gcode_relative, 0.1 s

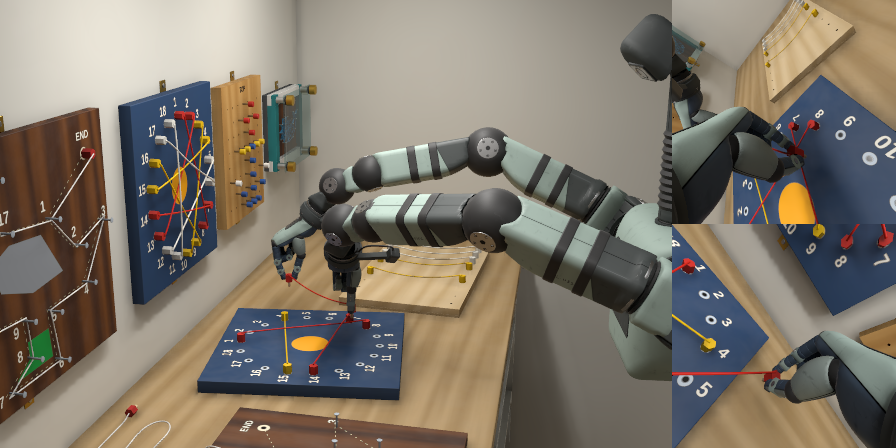R 715 -274 909, 0 0 -100, 100 4 0, 2, tips 12 29 105, 14 49 106, 5 38 53, -8 36 47. L 576 -125 906, 0 0 -100, -12 99 0, 3, tips 13 -28 104, 13 -48 106, 6 -37 53, -8 -36 47. Base. Camera 413 1371 1482, 12 -95 -27, -99 -12 -1

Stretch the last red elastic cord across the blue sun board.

T1 G91 G1 X0.4 Y1.1 Z0.1 A0.0 B0.0 C0.0 S0.0
T2 G91 G1 X0.3 Y1.1 Z-0.1 A-0.2 B0.0 C0.0 S0.0
M100 (base) 2.1 8.4 2.7
